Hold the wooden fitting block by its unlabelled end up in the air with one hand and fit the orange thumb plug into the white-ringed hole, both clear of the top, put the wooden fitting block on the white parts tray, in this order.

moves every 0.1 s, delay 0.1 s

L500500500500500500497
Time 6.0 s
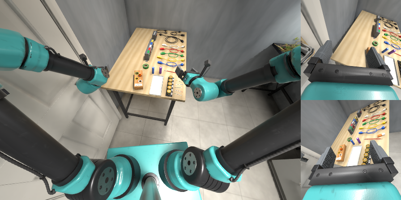C557 R551603372474515595593531520094 L419608385490525596599500511094

L506504505498499502500
L517510512494496505494
R497503505497499499500 L527515519490494507500
R491506513493497498500 L534519523486493508495
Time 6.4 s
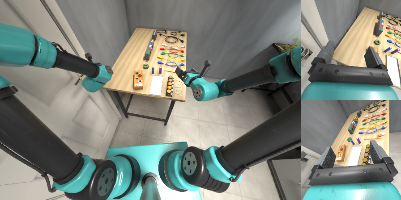C557 R551604373474516595593531520094 L424611389485530594599506514085

R486510521489496496500 L538521526484493506500
R484512526486495495500 L540522526483493504494
R482513529485495494500 L541523526482494501500
R481514529484496494500 L542523526482495498495
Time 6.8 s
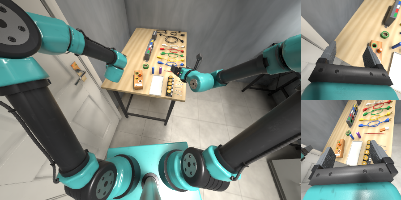C557 R544609384470536588594529520094 L443622401471552580596519522074

R481514529483496494500 L543523526482497494500
R482513528484497494500 L543523526483499492495
R482513529484498494500 L542523526484501490500
R482513528483498494500 L541522525485503488494
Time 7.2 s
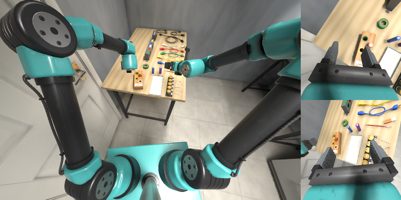C557 R537614395470557577595525518094 L460630411474571565596516521064

R482513528483498494500 L537525524488503487500
R482513528484499494500 L531531523490503489497
R485511523487500495500 L519533518494503492500
R489508519489501496500 L508532513497502495500
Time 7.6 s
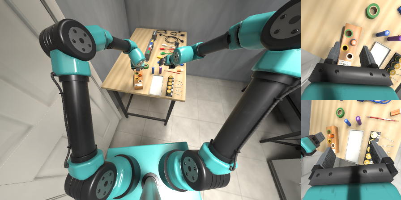C557 R529620407474576560597521515094 L475642421489584553599503516055

R493505512493501497500 L501522506
R496502505497500498500 L499510502
hold
hold
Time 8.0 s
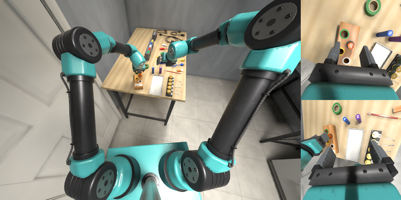C557 R526622412478582553598519512094 L476650424492585552599500515055

L500502500500500500494
L500511503
L500520506500500500493
L499523507
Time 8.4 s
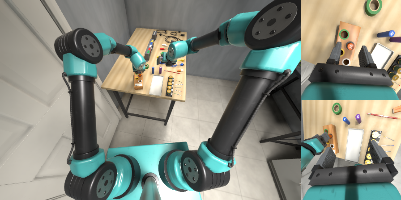C557 R527622412478582553598518512094 L476653425492585551599500515045

L499521508500500500495
L499518508
L499514507
L499507504
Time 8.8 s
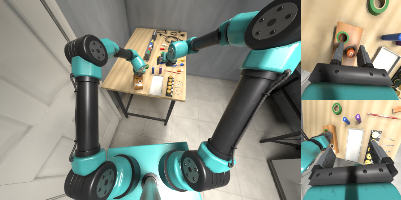C557 R527622412478582553598518512094 L476662428492586551599500515038

L500502501
hold
L501500500500500500462
hold
L500500500
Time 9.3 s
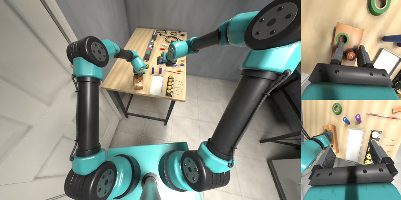C557 R527622412478582553598518512094 L476663429492585551599500515030

hold
hold
hold
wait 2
R504503514498502500500 L500490500
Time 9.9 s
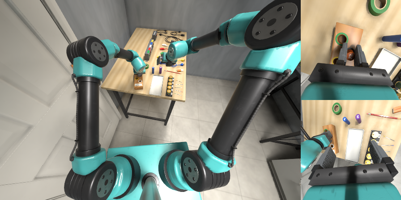C557 R527622412478582553597518512094 L476663429492585551599500515021

R508505528496504499500 L500478499
R506509538494505497500 L500470499
R501510543493505496500 L499467499
R490514543491505496500 L498460498501499500500
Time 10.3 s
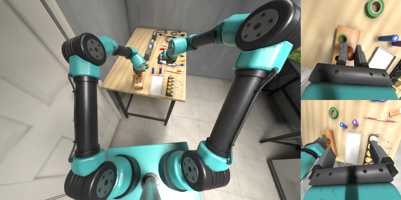C557 R529624422482585549598517507094 L476655428492585552599500515021

R480516538489504496500 L497453495502496502500
R468518528489502496500 L493454487504492505500
R460518519490500496500 L489458480507488506500
R454517510490499496500 L487460478510486507500
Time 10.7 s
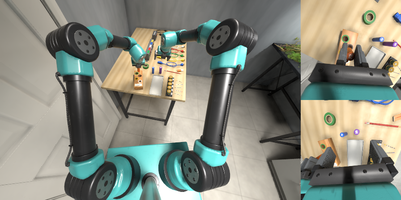C557 R521631438489593536599512499094 L474636425486583554598503521021

R454517504491498496500 L488463479511486507500
R453516499492498497500 L489464479512487506500
R453516495493497497500 L489465480514488505500
R454516493494497497500 L489466481516489505500
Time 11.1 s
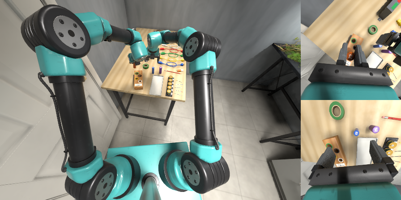C557 R501638440494597522600506500094 L469619416468572562591507540021

R455518492494497497500 L490467481517490504500
R458521492495497497500 L491468482517492503500
R463524493496497498500 L491469482518494502500
R471528494498498498500 L492470483518495501500
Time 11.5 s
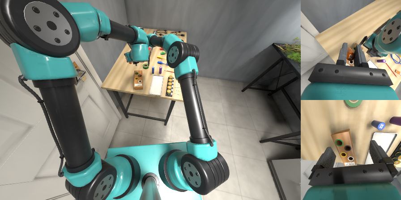C557 R482646437498599513600502504094 L465605408455553571585500553021

R479531495499499499500 L493472484518496500500
R487530497499499500500 L494477487515497500500
R495526500 L496482490511498500500
R499517501 L498491495506499500500
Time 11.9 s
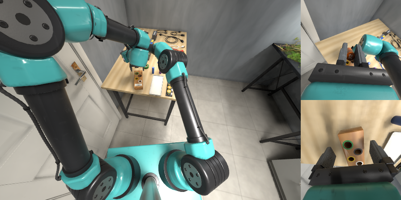C557 R472659435499599510600500507094 L461593401450534580581486557021

hold
L500500500
hold
R501501500
R503507500
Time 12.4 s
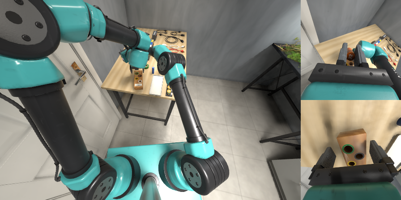C557 R472663435499599510600500507094 L461590400450530581581483556021

R504514500
R503517500
R501517500
R500515500
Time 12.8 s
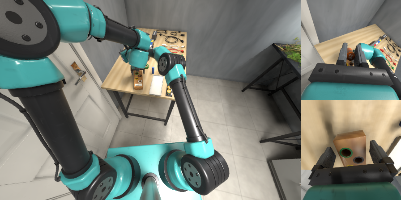C557 R473668435499599510600500507094 L461590400450530581581483556021

R500513500
R500507500
hold
R500500500
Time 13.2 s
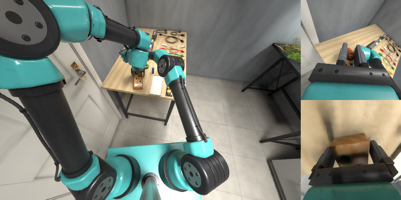C557 R473674435499599510600500507094 L461590400450530581581483556021

R500500500500501500460
R500500500500501500460
R500500500500500500460
R500500500500500500460
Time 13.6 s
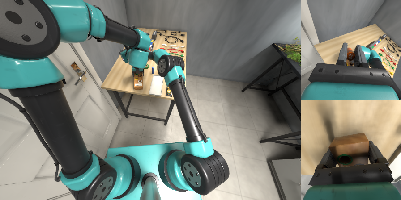C557 R473673435499599510600500506075 L461590400450530581581483556021

R500500500500500500490
R500500500500500500490
R500500500500500500490
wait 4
R500494500
R500488500
R501480501500500500500
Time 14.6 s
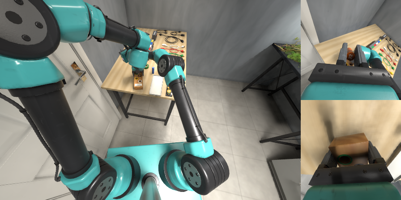C557 R473672435499599511600500506075 L461590400450530581581483556021

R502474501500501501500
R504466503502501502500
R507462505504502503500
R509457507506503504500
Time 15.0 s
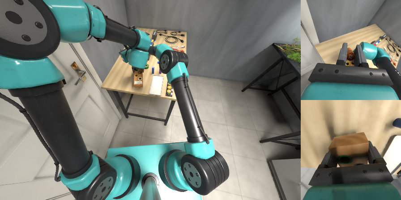C557 R474660436497599514600502505075 L461590400450530581581483556021

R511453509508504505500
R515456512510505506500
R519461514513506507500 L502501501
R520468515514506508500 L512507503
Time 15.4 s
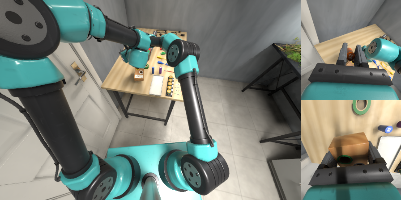C557 R480642441491595529599510499075 L461590400450530581581483556021

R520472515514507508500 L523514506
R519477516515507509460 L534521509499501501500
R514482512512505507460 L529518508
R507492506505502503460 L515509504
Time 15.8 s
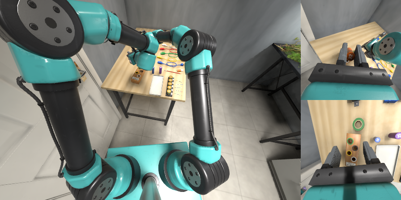C557 R489629448483584551597524493052 L473598403450530581581484556021

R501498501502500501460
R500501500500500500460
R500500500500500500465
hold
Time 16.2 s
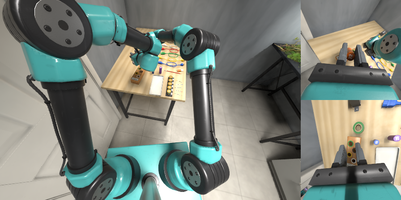C557 R489629448482583552597525493021 L474598403450530581581484556021

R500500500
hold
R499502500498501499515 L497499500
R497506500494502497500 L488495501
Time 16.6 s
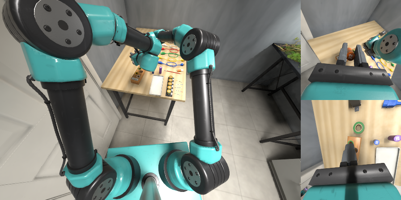C557 R489629448483584552597525492003 L473598403450530581581484556021

R493512501490503495533 L481493502501499499500
R491517501486504494500 L479492502
R490520502484505494538 L484494502
R489520502484506494500 L491497501
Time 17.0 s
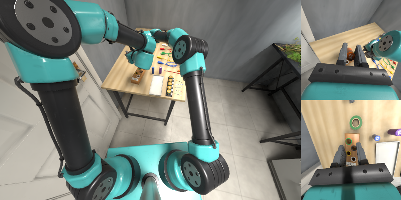C557 R486635449491592538597516484034 L466596404450530581581483556021

R488521502484506494540
R488523502486507495537
R489527502488507496537
R492533502491506498500
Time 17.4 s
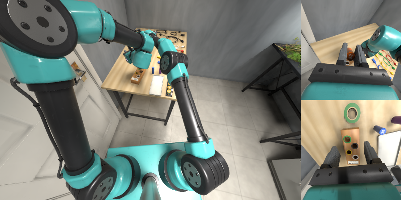C557 R481644450501599517596504472070 L465595404450530581581483556021

R495539502495505499500
R498539502
R498532501
R500519501500500500500
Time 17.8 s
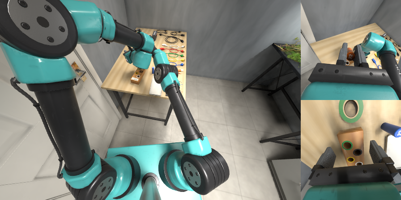C557 R479660450503599510594500467094 L465595404450530581581483556021

hold
hold
hold
R500507500
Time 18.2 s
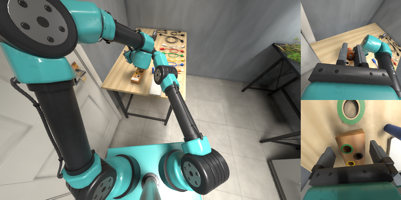C557 R479663450503599510594500467094 L465595404450530581581483556021

R501515500
R501519500
R501516500
R500515500
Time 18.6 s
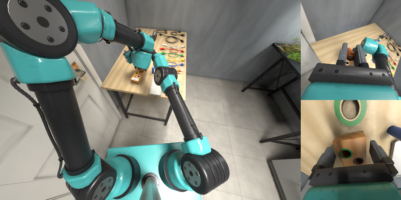C557 R480669450503599510594500467094 L465595404450530581581483556021

R500513500
R500507500
R500502500
hold
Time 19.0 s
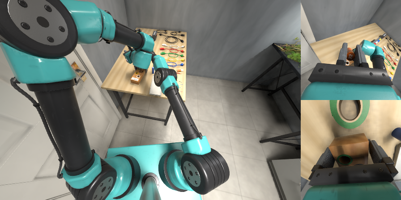C557 R480674450503599510594500467094 L465595404450530581581483556021

R500500500500501500460
R500499500500501500460
R500500500500500500460
R500500500500499500460
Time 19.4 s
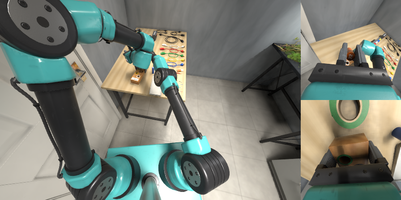C557 R480673450503599510594500466075 L465595404450530581581483556021

R500500500500500500490
R500500500500500500490
R500500500500500500490
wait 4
R500495500
R500489500
R500480500
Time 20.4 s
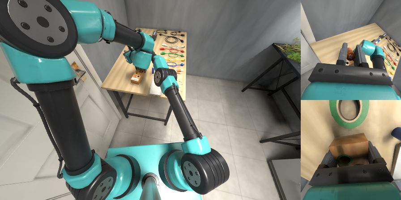C557 R480673450504599511594500466075 L465595404450530581581483556021

R501475500500500501500
R503468500502499502500
R505463500504499503500
R507456501506499503500
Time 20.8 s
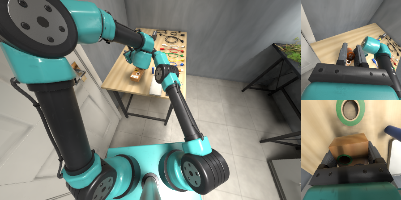C557 R480663451503599513594502467075 L465595404450530581581483556021

R509454502508498503500
R512454502512497504500
R514459502514497505500 L503501500
R515465502514497506500 L514507502
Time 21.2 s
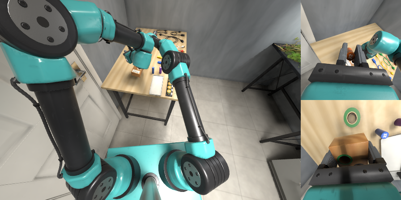C557 R485642452497595530595512472075 L465595404450530581581483556021

R515471502515497506500 L527515505
R515473503516497507500 L538521507499501501500
R514473503515496507500 L544525508
R514475502514497507500 L547526508
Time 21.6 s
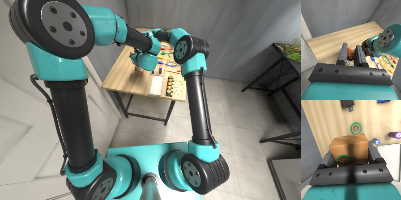C557 R491630453486584552594527481075 L478602406450530581581484556021

R512476502514498506500 L547526508
R511479502512498506500 L546526509501500499500
R508484501509498505500 L540525511
R504491500 L523522515501500500500
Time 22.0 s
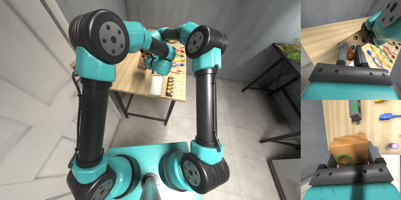C557 R495621454478572566592537490075 L495612410450530581581483556021

R501496499501500501500 L505517517
L497510512
hold
L499500500
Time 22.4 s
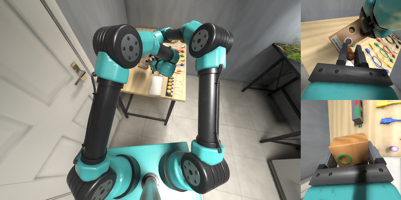C557 R497619454476568569592539492075 L501620416450529581581483556021

hold
hold
L500500500
L499499501
L495496504
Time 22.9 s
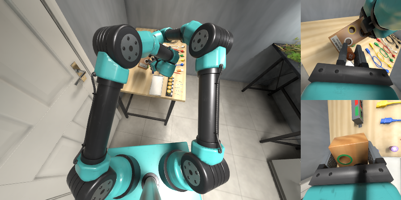C557 R497619454476568569592539492075 L501620416450529581581483556021

L490492507500500499500
L488492509501500499500
L489494509
L492498508
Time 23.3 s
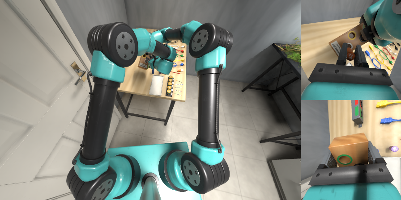C557 R497619454476568569592539492075 L496617419450529582581482556021

L495502506
L498503503
hold
hold
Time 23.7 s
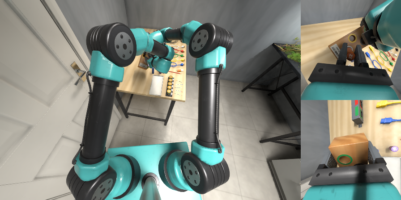C557 R497619454476568569592539492075 L495617421450529582581482556021

L500500500
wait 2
L500501501
L499502502
L499503502
L499502502
L499503503
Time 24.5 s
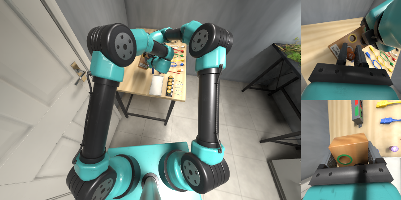C557 R497619454476568569592539492075 L494618422450529582581482556021

L498504503
L498504504
L498504504
hold
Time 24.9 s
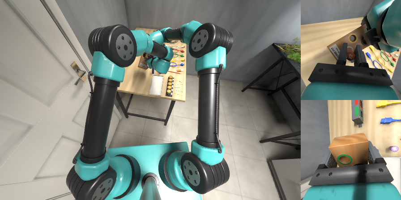C557 R497619454476568569592539492075 L494620423450529582581482556021

L500501501
hold
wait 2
L499502501
L499503502501500500500
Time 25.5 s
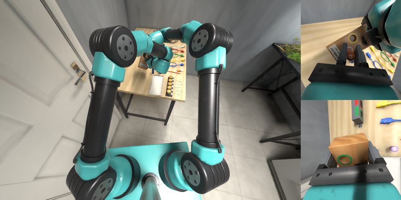C557 R497619454476568569592539492075 L493621424450529582581482556021

L499505503
L498505504
L497506506
L498506506
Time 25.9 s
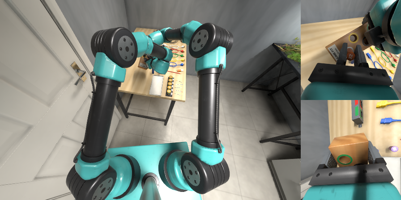C557 R497619454476568569592539492075 L493623425450528582581481556021

L498506505
L498505504
L499503503
hold
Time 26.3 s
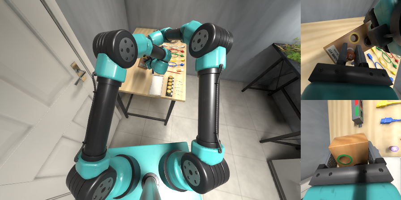C557 R497619454476568569592540492075 L492625427450528582581481556021

hold
L500500500500500500513
hold
hold
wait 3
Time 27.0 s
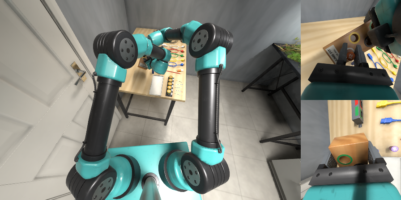C557 R497619454476568569592539492075 L492625428450529582581481556023

hold
hold
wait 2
L507494488
L513488476499501500507
